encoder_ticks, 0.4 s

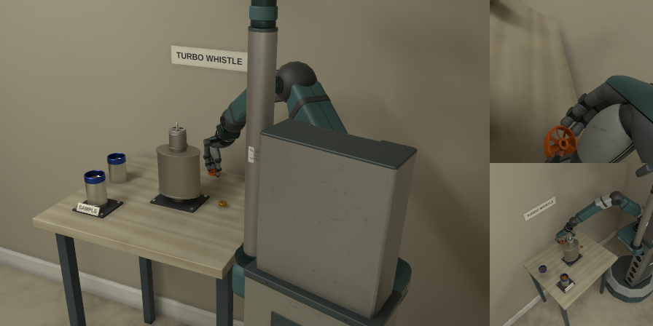R joints -65 44 83 16 0, 340 627 808, 1 2 -100, 43 90 2, 38, tips 15 13 125, 21 65 126, 4 66 126. Torso joints 491. Base. Camera -764 -304 1458, 74 54 -40, 59 -80 2
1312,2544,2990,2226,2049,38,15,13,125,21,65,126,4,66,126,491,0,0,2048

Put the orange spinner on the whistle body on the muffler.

1295,2449,2970,2341,2046,23,16,24,124,21,59,124,4,62,124,491,0,0,2048
